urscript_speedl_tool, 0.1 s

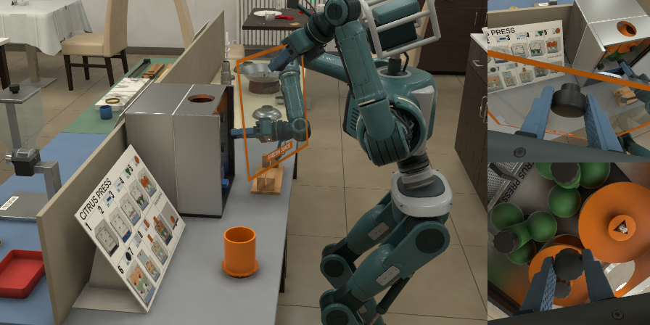R -30 700 1756, -98 11 13, -17 -56 -81, 30. L 80 361 1345, -60 67 44, 59 1 81, 35. Base. Camera 1685, 0 41 91, 100 1 0

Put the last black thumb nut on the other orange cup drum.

speedl(in_tool([0.008, 0.167, 0.043, -0.13, -0.21, -0.19]), a=5) # right
rq_move(255) # right
speedl(in_tool([0.000, 0.000, 0.000, 0.00, 0.00, 0.00]), a=5) # left
rq_move(255) # left
set_base([0.000, 0.000, 0.00])
